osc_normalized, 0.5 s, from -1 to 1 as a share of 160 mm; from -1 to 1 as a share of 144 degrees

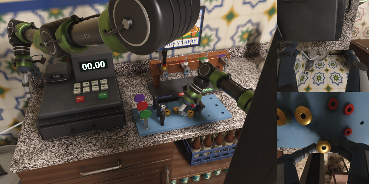R 433 -55 945, 0 -2 -100, 17 -99 2, 26, tips 0 -21 129, 12 22 131, -12 21 131. L 580 627 1150, 0 0 -100, -99 12 0, 126, tips 0 75 145, 12 -74 147, -12 -74 147. Base. Camera -289 327 1687, 79 -15 -60, -21 -98 -4

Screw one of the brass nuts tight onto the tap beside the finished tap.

[0.534, -0.180, 0.598, -0.001, -0.021, 0.003, 0.83, 0.000, 0.008, -0.001, 0.000, -0.012, -0.006, 0.000, -0.008, -0.004, 0.000, 0.000, 0.000, 0.000, 0.000, 0.000, -1.00, 0.000, 0.000, 0.000, 0.000, 0.000, 0.000, 0.000, 0.000, 0.000, 0.000, 0.000, 0.000]
